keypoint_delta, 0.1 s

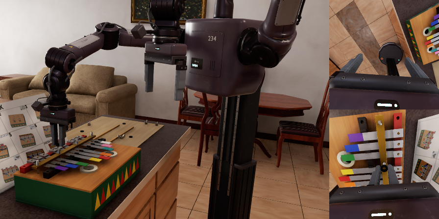R -349 374 989, 0 100 0, -95 0 32, 18. L 3 137 759, 0 100 0, -63 0 78, 110. Base. Camera 548, 1 24 97, 100 -5 0

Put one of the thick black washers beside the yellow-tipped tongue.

R500512500482500506517500494 L500500500500500500500500500 B500500500
